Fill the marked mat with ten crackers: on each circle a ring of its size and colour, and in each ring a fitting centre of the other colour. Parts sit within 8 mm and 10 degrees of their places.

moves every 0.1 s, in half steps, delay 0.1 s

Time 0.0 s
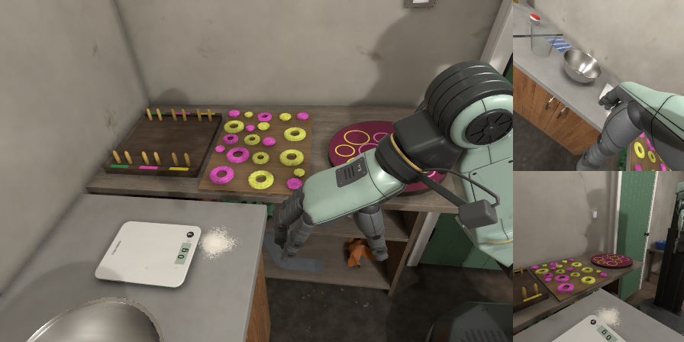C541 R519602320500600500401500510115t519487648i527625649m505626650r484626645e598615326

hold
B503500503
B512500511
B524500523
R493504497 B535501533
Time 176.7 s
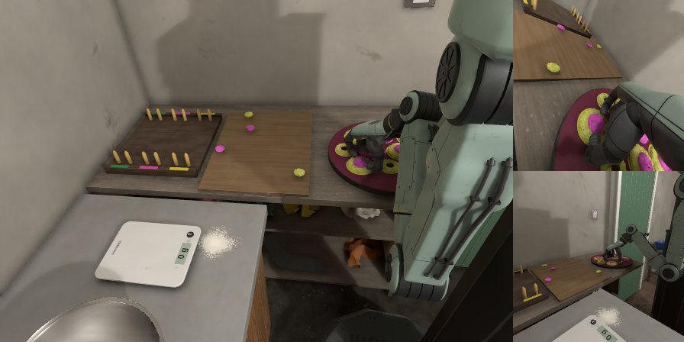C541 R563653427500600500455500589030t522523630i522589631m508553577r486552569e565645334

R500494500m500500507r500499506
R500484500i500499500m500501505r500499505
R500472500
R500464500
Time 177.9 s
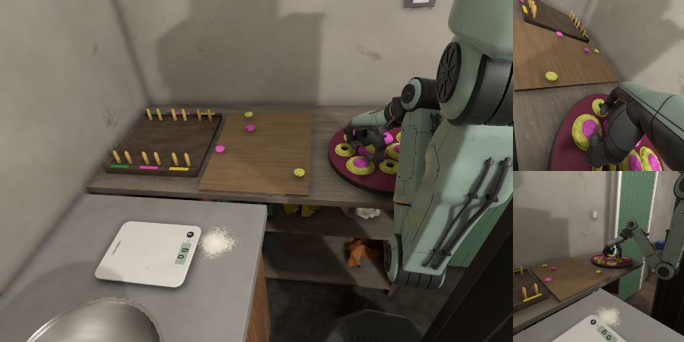C541 R561645426500600500455500589027t522524629i522588631m508552589r487548579e566645340

R444496498t501500500i500499500
R425496494t500502500i500497499m500500499r500500499
R412498493t500499500i500499500m499500500r500500501
R408500494i500499500
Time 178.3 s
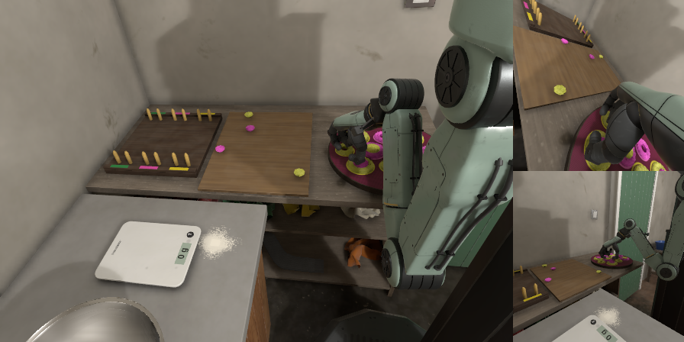C541 R548644426501600499455501589023t522527629i522585630m508553589r487548579e565645339

R408502494t500501500m500500501r500500501
R409508496
R413518495
R432528494
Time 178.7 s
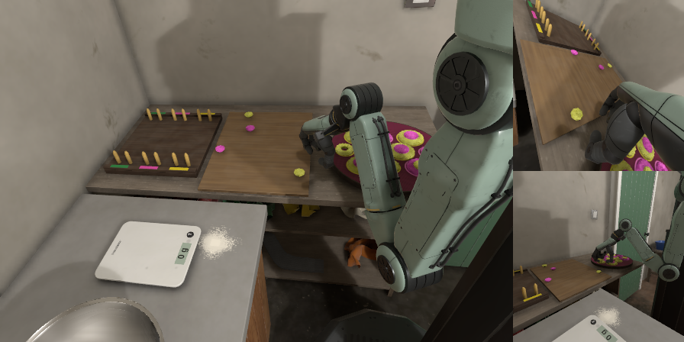C541 R527645425501600499455501589022t522528629i522584630m508552590r487548580e563645339

R456532497
R477528499
R493518500
R500510500
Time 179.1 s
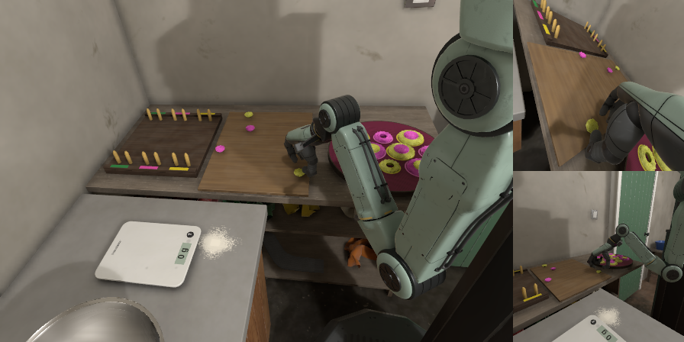C541 R518651424501600499455501589021t522528629i522584630m508552590r487548580e563645337

hold
R500500500501500502500
hold
hold
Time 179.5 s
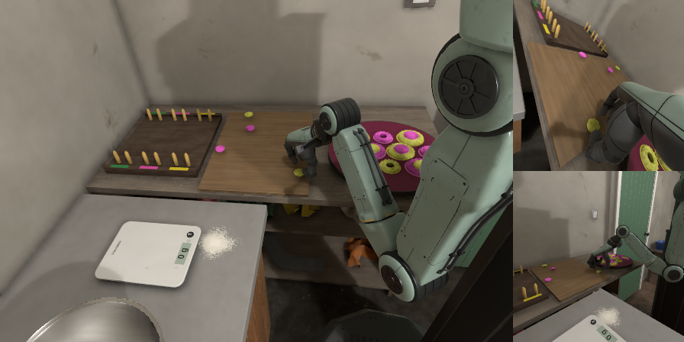C541 R518652424500600500455500589021t522528629i522584630m508552590r487548580e563645335

R500508500
R500516500500498500500
R500516500
R500512500
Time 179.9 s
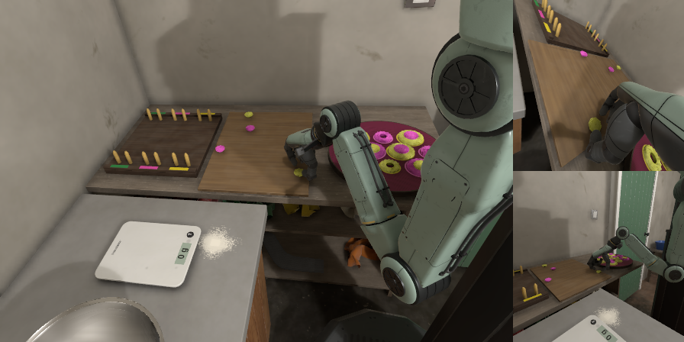C541 R518654424500600500455500589021t522528629i522584630m508552590r487548580e564645334

R500508500
R500506500
hold
hold
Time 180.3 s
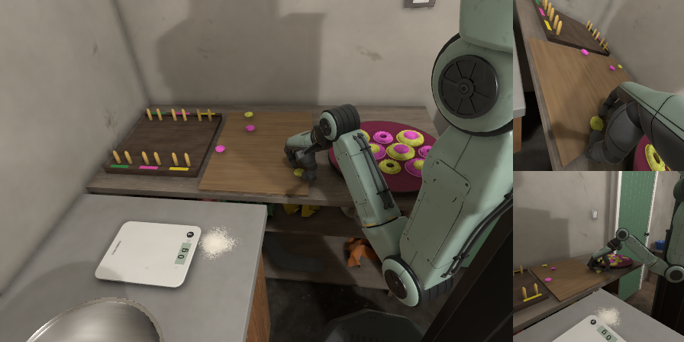C541 R518656424500600500454500589021t522528629i522584630m508552590r487548580e564645333

hold
Rt500503500i501497500
Rt500507500i501493500
Rt500510500i501490500
Rt500510500i501490500
Rt500499499i500499499
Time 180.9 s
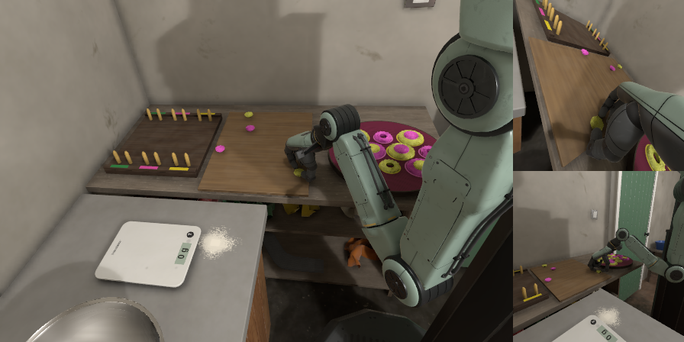C541 R518656424500600500455500589014t522533629i523579631m508552590r487548580e564645333

Ri500498498m500500498r500500498
Rt501501497i501496497m500499496r500500496
Rt501503498i501495498
Rt501506498i501494498m500500496r500500496
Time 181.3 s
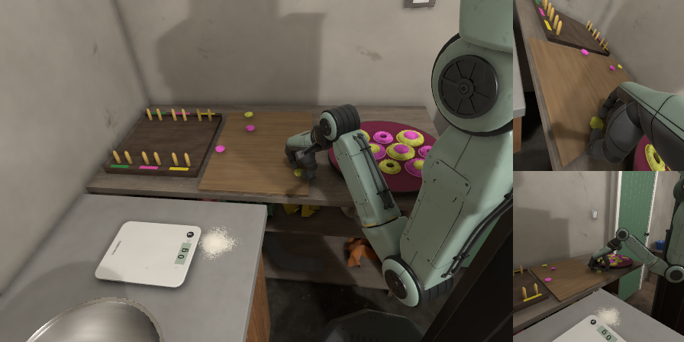C541 R518656424500600500455500589014t522532628i523578630m508552588r487548578e564645333

Rm500500496r500500497
Rm500500496r500500497
Rt499505498m500500496r500501497
hold
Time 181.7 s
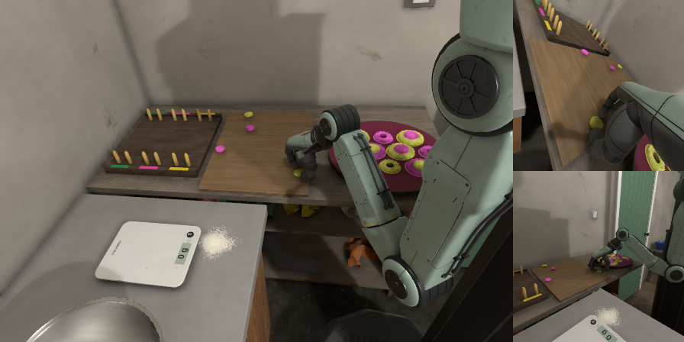C541 R518656424500600500454500589013t523533629i523578630m508552583r487548574e564645333

R500498500m500500496r500501497
R500496500
R500490500m500501497r500501497
R500484500
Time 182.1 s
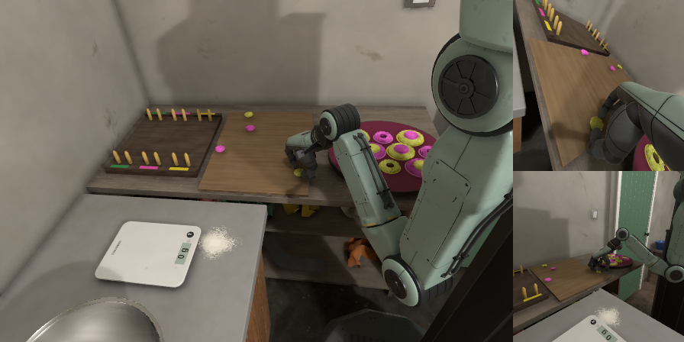C541 R518656424500600500454500589013t522533629i523578630m508552578r487549570e564645333

R506474501500502500500
R516462501500506500500m500501499r500502499
R539458507500508500500
R567464512500510500500
